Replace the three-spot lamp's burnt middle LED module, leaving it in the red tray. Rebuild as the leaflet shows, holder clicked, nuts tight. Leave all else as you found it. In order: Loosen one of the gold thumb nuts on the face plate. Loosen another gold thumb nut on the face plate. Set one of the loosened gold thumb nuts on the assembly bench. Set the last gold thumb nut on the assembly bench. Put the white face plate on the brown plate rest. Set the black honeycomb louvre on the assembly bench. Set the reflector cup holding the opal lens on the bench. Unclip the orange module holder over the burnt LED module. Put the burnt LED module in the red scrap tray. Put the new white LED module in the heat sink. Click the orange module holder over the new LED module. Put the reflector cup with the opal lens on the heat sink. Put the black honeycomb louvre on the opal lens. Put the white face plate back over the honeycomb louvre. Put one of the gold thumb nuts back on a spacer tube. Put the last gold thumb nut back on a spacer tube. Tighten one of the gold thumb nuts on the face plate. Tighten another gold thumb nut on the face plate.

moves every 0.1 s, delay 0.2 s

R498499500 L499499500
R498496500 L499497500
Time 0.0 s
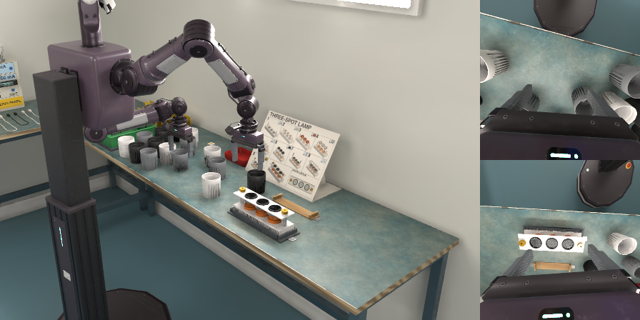C523 R504685687500600500425500566110e465564647 L432716788500600500425500566110e348677759

R498490500e502492501 L498490500e502491501
R499482500e502484501 L498482500e501482501
R499475499e501479501 L498476500e502478501
R498474499e499478500 L498475499e503479500
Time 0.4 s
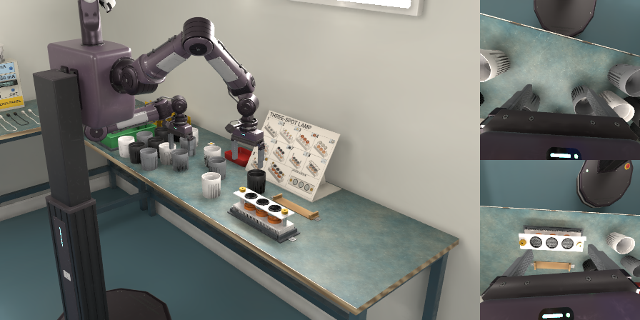C523 R504682688499600500425500566110e465562647 L432713788500600500425500566110e348676759

R498476500e500480500 L499477499e503479500
R498479500e502481501 L499479500e502479501
R499480500e503482501 L499480500e502479501
R499483499e504483501 L498483500e501479501
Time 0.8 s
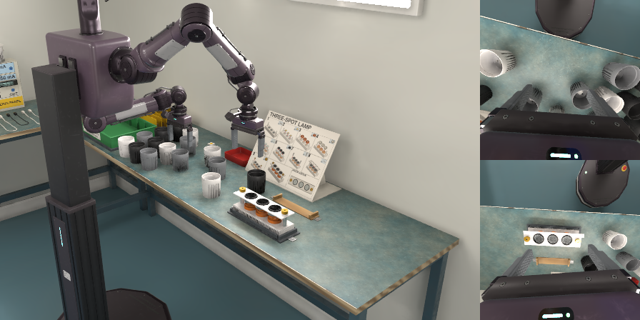C523 R504671688500600500425500566110e464552647 L432702788500600500425500566110e348667759

R498489499e505488502 L498490500e500483501
hold
hold
hold
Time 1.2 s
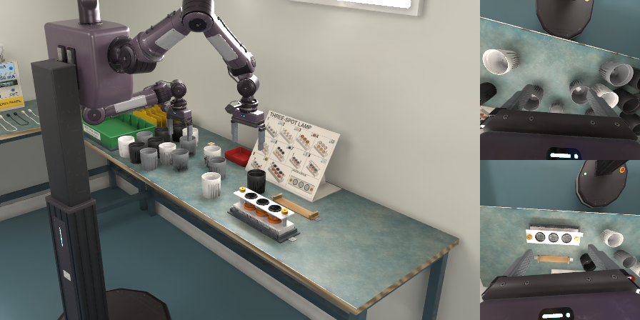C523 R504666687500600500425500566110e465545647 L432697788500600500425500566110e348658759

hold
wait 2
Le500500505
hold
Le500500507
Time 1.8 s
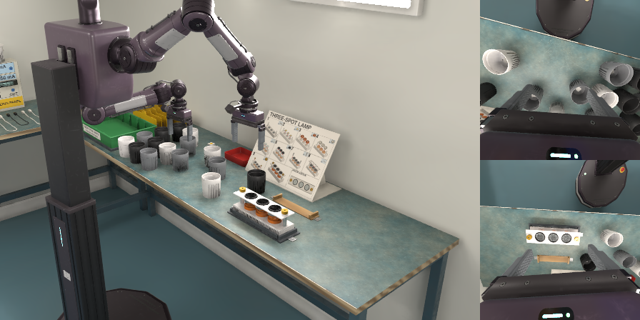C523 R504666687500600500425500566110e465544647 L432697788500600500425500566110e348658759

L498500500500500500460
L494508500500500500460
L488517499500500500460
R498499500 L480527499500501500500
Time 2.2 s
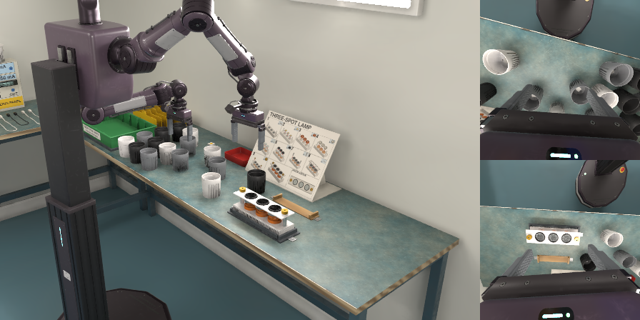C523 R504666687500600500425500566110e465544647 L432697788500600500425500566110e347658762

L475533499500506499500
L474530498500521499460
L475521498500536500469
L474513499500544500500
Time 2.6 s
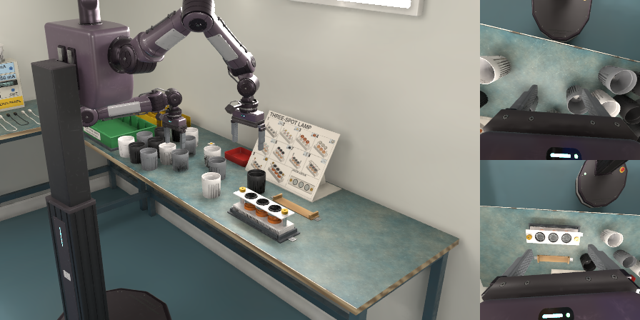C523 R504666687500600500425500566110e465545647 L425708788500600500427500569082e339660759

L472508499500546499500
L471503498500545500500
L471497498500545500500
L471492498500546500500
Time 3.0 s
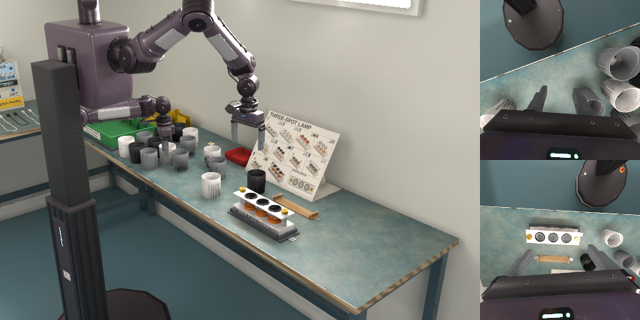C523 R504666688500600500425500566110e465545647 L414715787500600500481500598051e329661754

L472489498500545500500e489497482
L477488499500539500500e494497482
L482489499500532500500e500498484
L489494500500518501500e503499491
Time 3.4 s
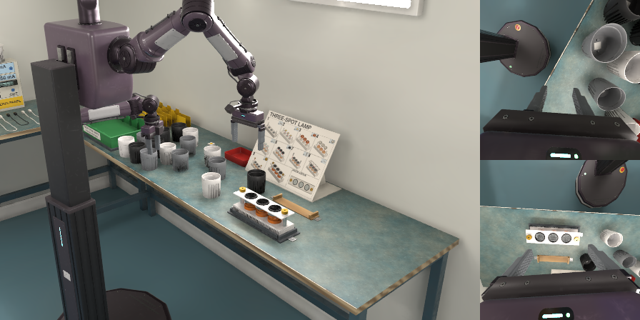C523 R504666687500600500425500566110e465545647 L401712786500600500548500587051e322660747

L496498500e503500498
Le502500501
L499499500500500500500
hold
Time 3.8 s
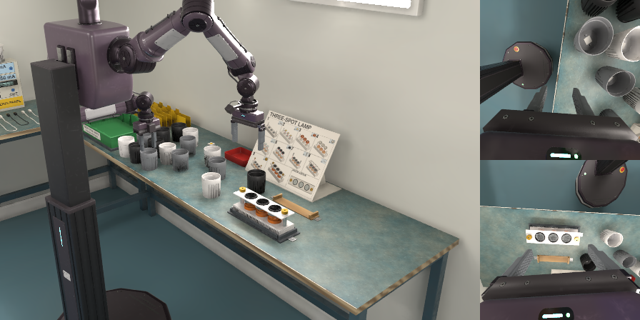C523 R504666687500600500425500566110e465545647 L397709786500600500572500569051e322659742

hold
R498500500
R499502503501499499500
R499505506503498499500 L499500500
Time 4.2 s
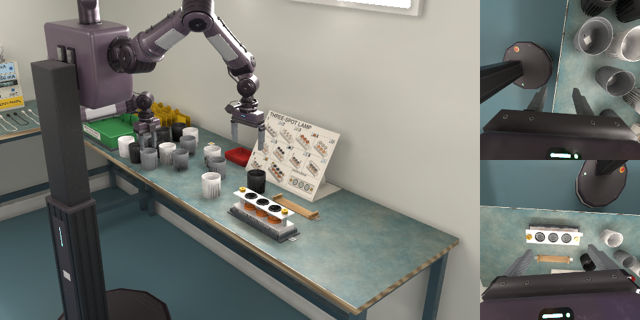C523 R504666688500600500425500566110e465545647 L397709786500600500572500569051e322659742

R498509509504498498500
R498512512504498497500e506515493
R497514517506497497500e507520491
R497516521508497497500e507521490
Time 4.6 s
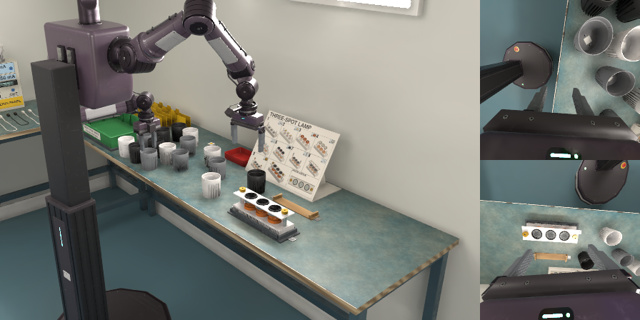C523 R504669691502600504423499564110e466547646 L397709786500600500572500569051e322659742

R496518523508497496500e508524491
R495519527509497495500e508528491
R494519530510497494500e507532490
R494518533511498493500e506536490
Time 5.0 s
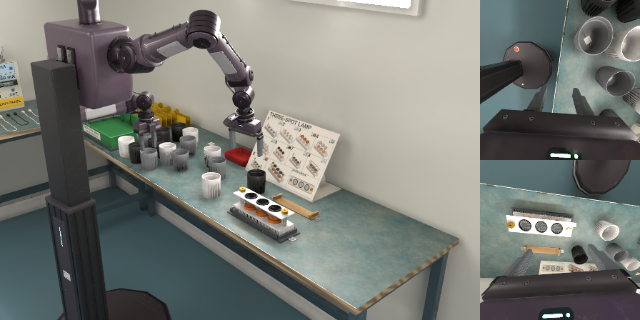C523 R503677700507599516420496560110e469556642 L397709786500600500572500569051e322659742

R493517535512500493500e504539489
R492516536512501492500
R492514537511503492500
R491512537511505492500
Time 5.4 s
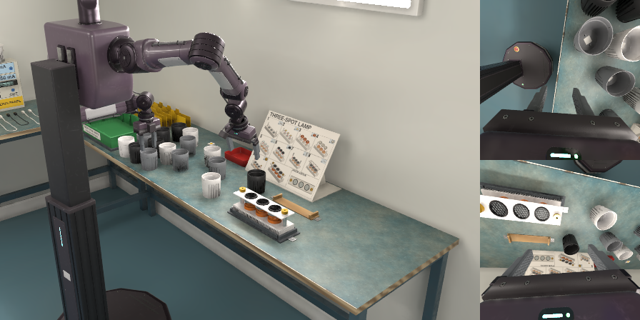C523 R501686715516593532419494558110e472571638 L397709786500600500572500569051e322659742

R491509536511507492500
R490506533510508493500
R489504531509510494500
R489503528508512495500e485550500
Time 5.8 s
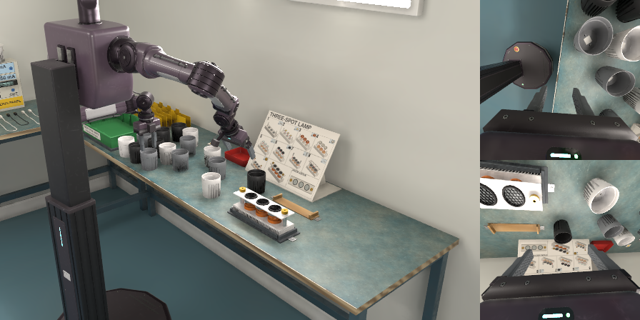C523 R499691730528586543422494562110e471592634 L397709786500600500572500569051e322659742

R489503523507514496500e481551503
R487503518505515498500e478549505
R485502515503516500500e476547509
R483502511501517501500e473545511
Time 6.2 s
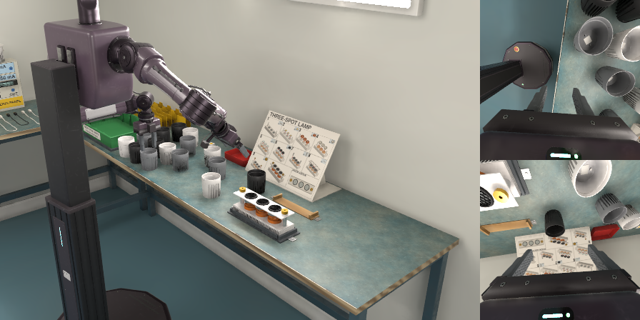C523 R494693743544577546436491576110e465613635 L397709786500600500572500569051e322659742

R480503507499517503500e471542513
R477504504498516506500e469539515
R474504502498516508500e469535516
R471505500496515510500e468532518
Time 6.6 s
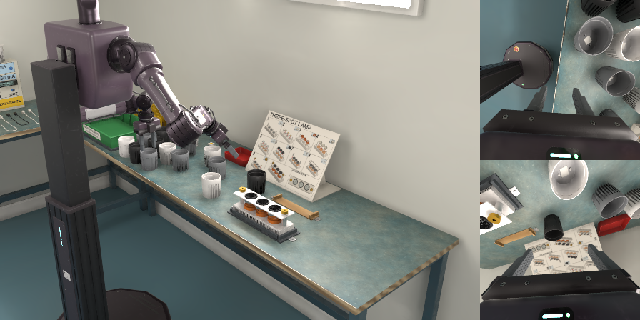C523 R488694747551578536455489589110e453633639 L397709786500600500572500569051e322659742

R469504499495514511500e468528520
R467503499495512512500e468524520
R464503498495511513500e469521519
R464501498495510513500e470518520
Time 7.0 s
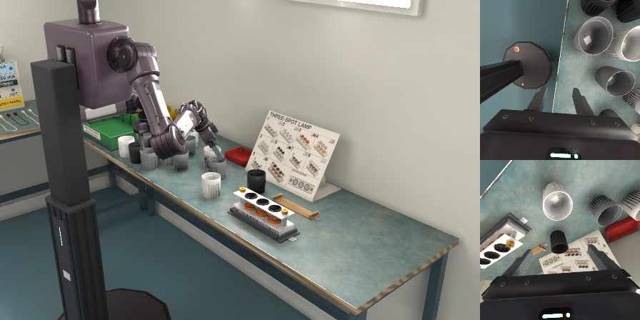C523 R474697747543588518481489598110e439647647 L397709786500600500572500569051e322659742

R464500499495508514500e471515520
R466498500496507514500e474512519
R467498500497506513500
R470497501497504512500
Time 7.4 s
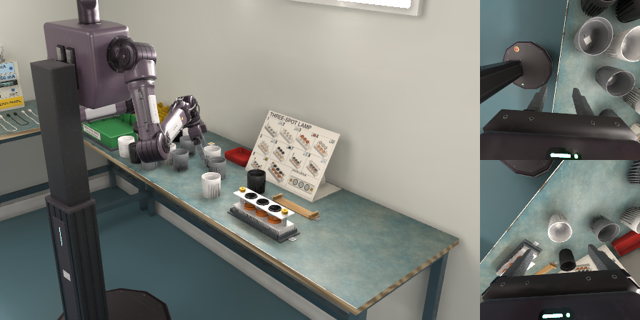C523 R459697747526596507496494600110e425655655 L397709786500600500572500569051e322659742

R473496501497503511500
R477495500498503510500
R481495500498502508500
R485497500498502506500
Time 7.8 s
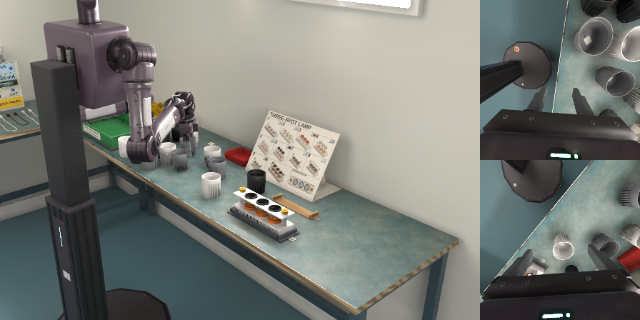C523 R446696748508600502503498600110e415658662 L397709786500600500572500569051e322659742

R491498500499501503500e499501505
R495498500500500502500e501501502
Re500500501
hold
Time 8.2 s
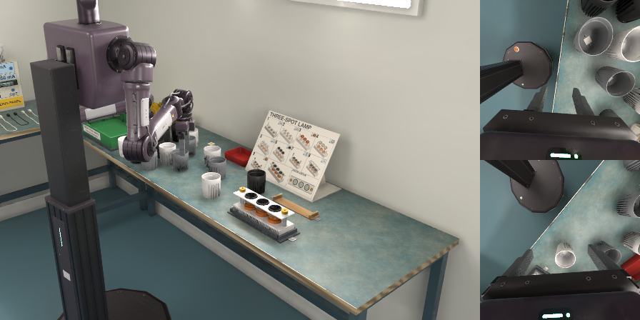C523 R441695748500600500506500600110e411659665 L397709786500600500572500569051e322659742

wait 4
R499499499
hold
hold
R499507499500500500460
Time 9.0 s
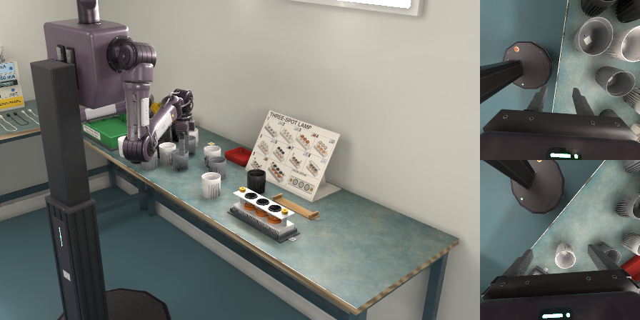C523 R441695748500600500505500600110e411659665 L397709786500600500572500569051e322659742

R499516499500500500460
R499525499500501500460
R499529499
R499525499
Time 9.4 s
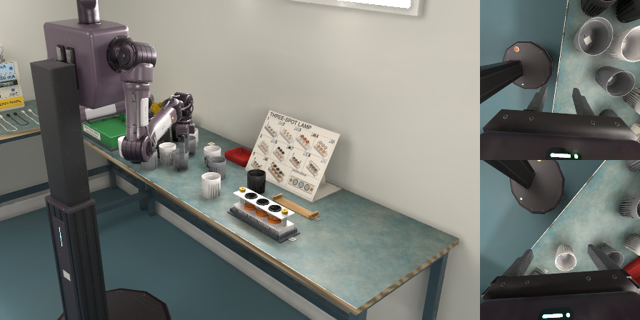C523 R441698748500600500505500600110e410659665 L397709786500600500572500569051e322659742

R499517499500500499460
R499509499500500499470
hold
hold
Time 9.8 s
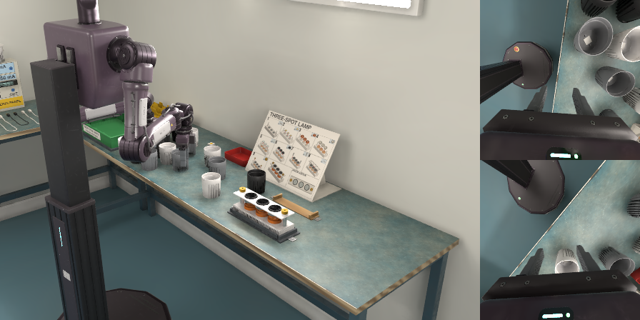C523 R441709748500600499506501600058e408659664 L397709786500600500572500569051e322659742

hold
B500498500
B501493499
B503485497
B505477495
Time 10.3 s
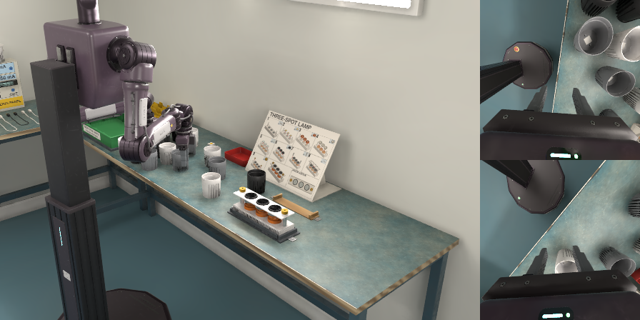C523 R441710748500600499506501600050e409658663 L397709786500600500572500569051e323659742

B506469494
B507462492
B508456491
B508451490
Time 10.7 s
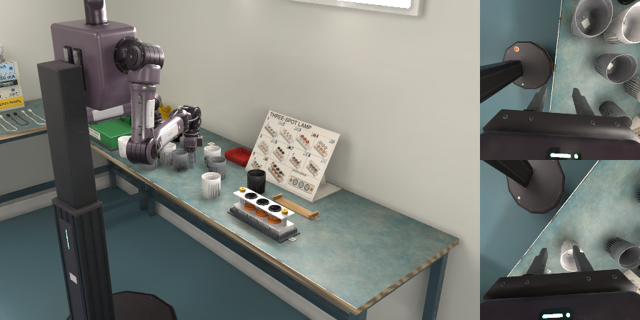C523 R451710741500600499508501600050e416658658 L408709780500600500573500568051e331659738

B509446490
B510443489
B511440488
B511438487
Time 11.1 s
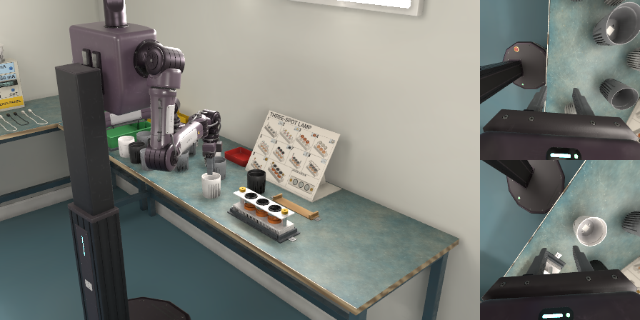C523 R472709726500600499511501599050e433658645 L430709766500600500575500566051e351659727

B511437487
B511436487
B511438488
B510440488
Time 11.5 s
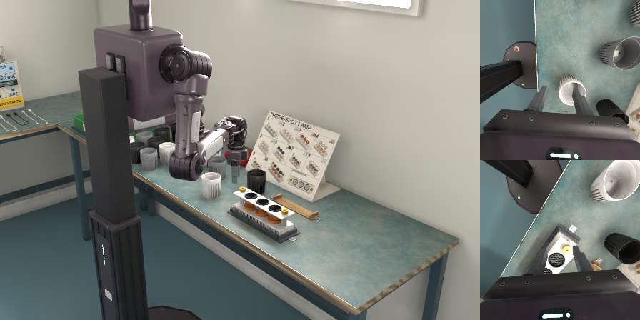C523 R497710706500600499515501599050e455658628 L456709749500600500578500563051e375659713

B510443489
B509447490
B508453490
B507458491
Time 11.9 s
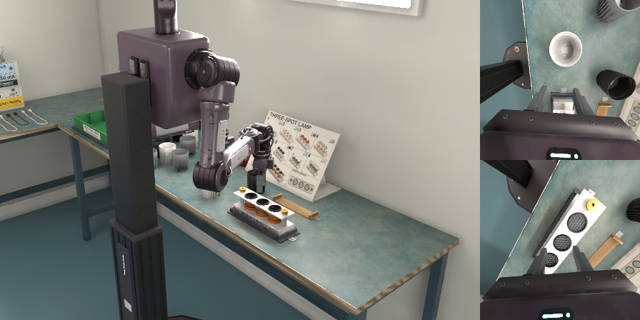C523 R519710687500600500518500598050e475658610 L480709731500600500580500560051e398659698

B507464493
B506471495
B504479496
B502487497
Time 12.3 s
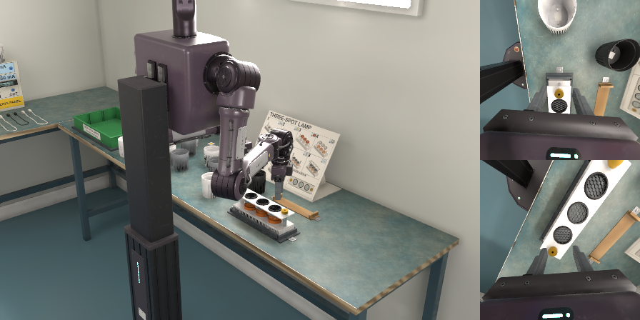C523 R534710674500600500521500598050e489658597 L496709718500600500582500558051e414659687

hold
hold
hold
hold
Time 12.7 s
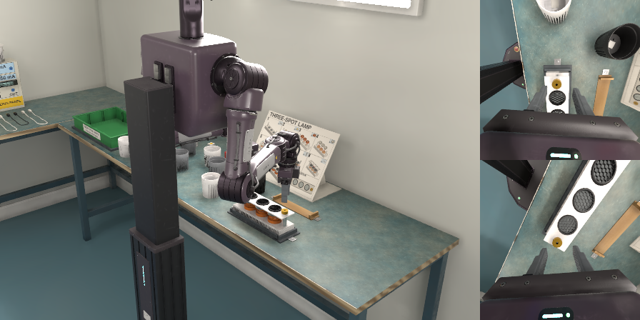C523 R538710670500600500521500598050e493658592 L501709715500600500582500557051e420659683

hold
hold
hold
hold
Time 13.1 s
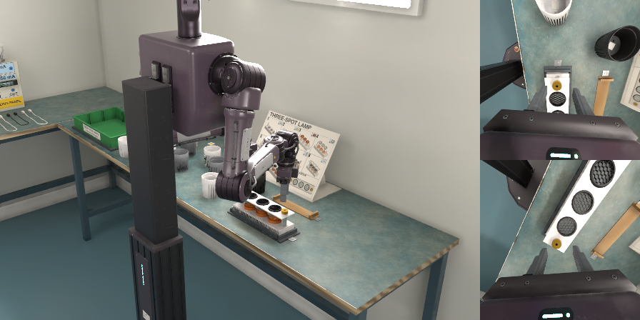C523 R537710671500600499521500598050e493658592 L500709715500600500582500557051e420659683

hold
R499503496 L498501495
R500508492 L498503491
R500518493 L499508492
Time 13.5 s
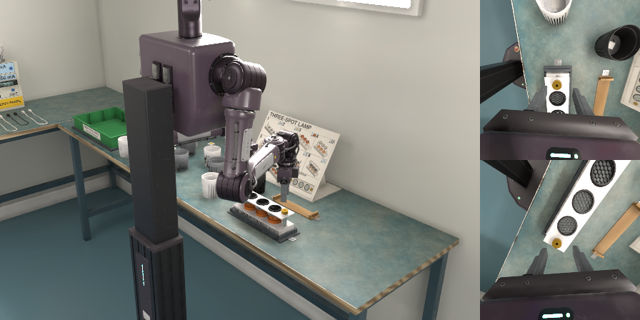C523 R538710670500600500521500598050e493658592 L500709715500600500582500557051e420659683

R499526497 L499514495
R499525500 L499520498
R499518500500500500467 L500524500
R499509500 L500521500
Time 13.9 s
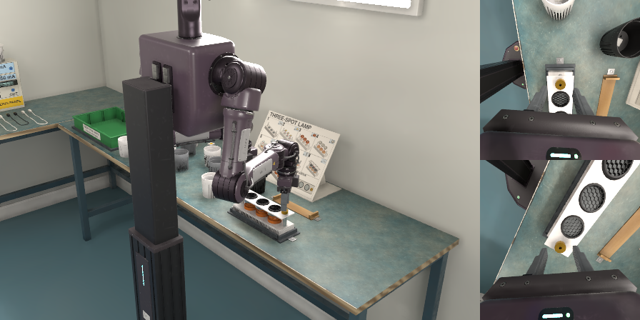C523 R538719668500600499521501598050e490658592 L500714712500600500582500557051e417659686

R499503499 L499514500
R499500499 L499506499
hold
hold
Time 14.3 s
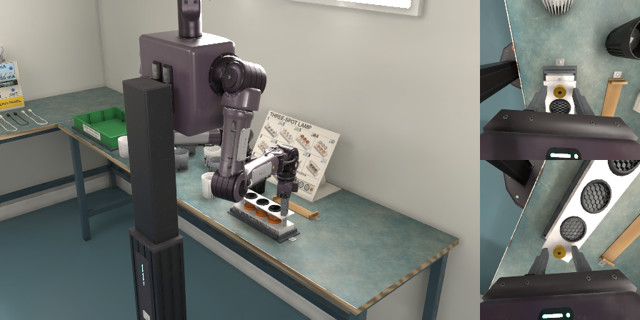C523 R538722668500600499521501598038e490658593 L500722712500600500582500557051e416660692

L499500500500500500466
L499500500
hold
R500499499500500500490
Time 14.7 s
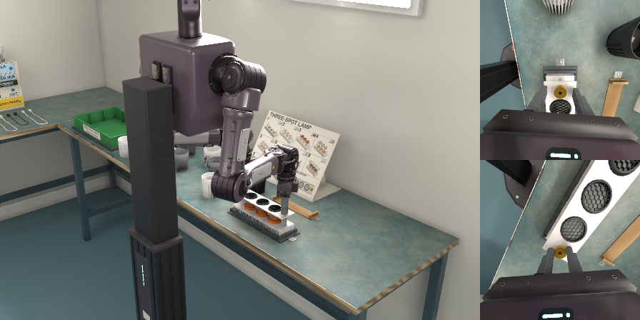C523 R538722668500600499521501598024e490658593 L500723712500600500582500557051e416660692

hold
hold
hold
hold
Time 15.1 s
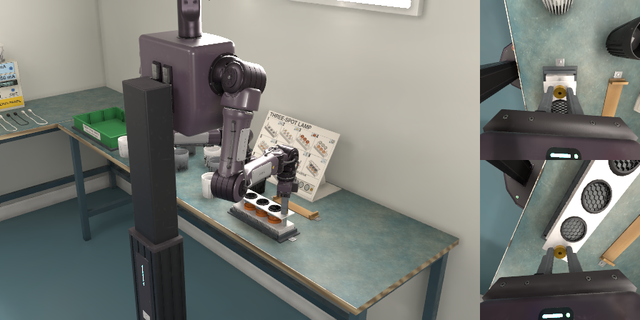C523 R538722668500600499521501598024e489658593 L500723712500600500582500557025e416660692

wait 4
L499499498
hold
hold
R499499499500486500500 L499499498500486500500
R499499499500469500500 L499499498500470500500
R499499499500456500500 L499499498500456500500
R499499499501447500500 L499499498500447500500
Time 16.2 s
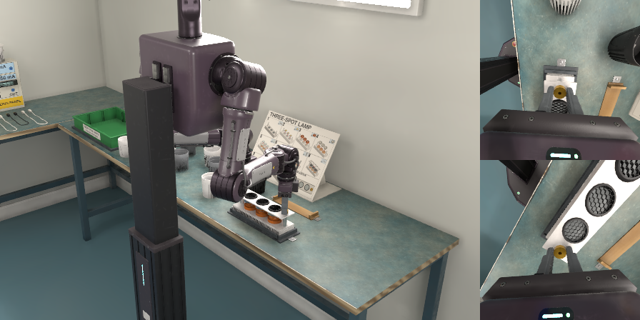C523 R538722668500600499507501600024e489658593 L500723712500600500573500569025e415660692

R499499499501443500500 L499499498500443500500
R499499500501443500500 L499499498500443500500
R499499500501444500500 L499499498500443500500
R499499500501444500500 L499499498500442500500
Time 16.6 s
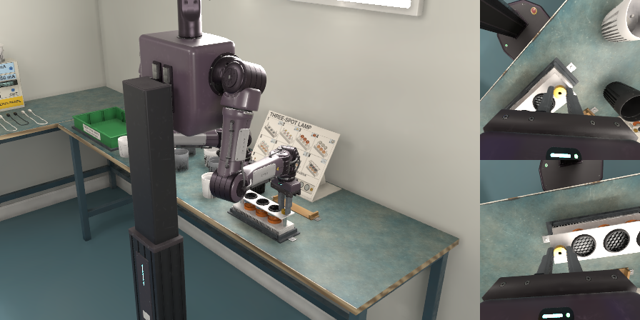C523 R538722668500600500433500574024e489658593 L500723712500600500502500600025e413659692

R499499500501443500500 L499499498500442500500
R499499500501443500500 L499499498500442500500
R499499500500443500500 L499499498500443500500
R499499500500443500500 L499499498500443500500
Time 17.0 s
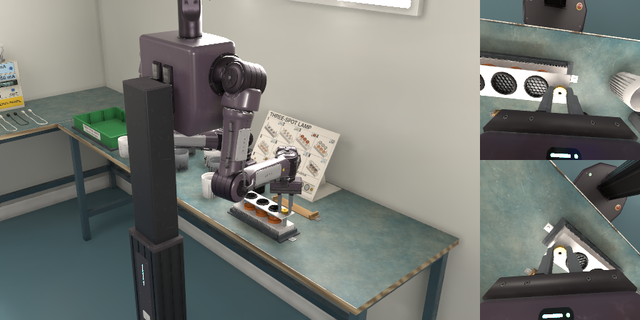C523 R538722668500600500400500496024e490659594 L500722712500600500425500566025e412659692

R499499500500444500500 L499499498500442500500
R499499500500443500500 L499499499500442500500
R499499500500443500500 L499499499500443500500
R499499500500443500500e504501508 L499499499500443500500
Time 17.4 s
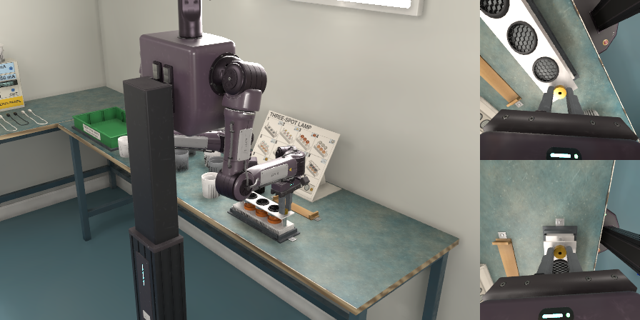C523 R538722668500600500438500421024e493659598 L500722712500600500401500486025e414659692

R499499501501443500500e499500505 L499499499499442500500
R499499500501444500500e499500504 L499499499499442500500
R499499500501443500500e500500503 L499499499500443500500
R498499500501443500500e500500501 L499499499500443500500e511500500
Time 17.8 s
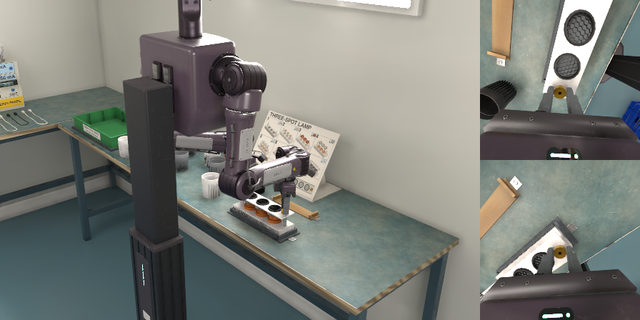C523 R538722668499600500510500401024e495660601 L500722712500600500438500421025e418660693

R498499500500443500500e500500502 L498499499500442500500e505500500
R498499500500444500500e500500502 L498499499500444500500e503500500
R498499500500452500500 L498499499500452500500e502500500
R498499500501464500510e503501504 L498499499499463500510
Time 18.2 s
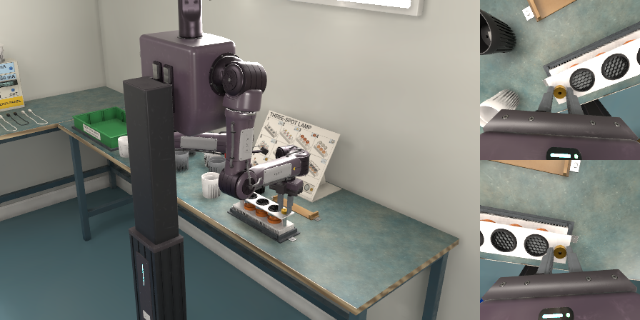C523 R538722668499600499588500452024e495660601 L500722712500600500530500405025e422660693

R499499500500480500508 L498499499499479500508
L498499499500493500500
hold
R498500499500505500500 L498499499500505500500
